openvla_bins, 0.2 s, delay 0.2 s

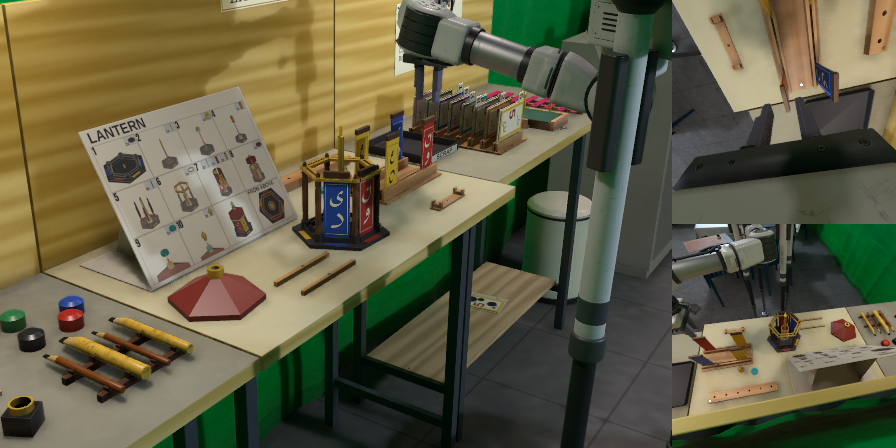R 210 -295 1965, 0 93 38, -81 -22 54, 32. Base. Camera 677, 0 -93 -38

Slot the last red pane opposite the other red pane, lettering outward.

129 128 129 128 128 128 74 128 128 128
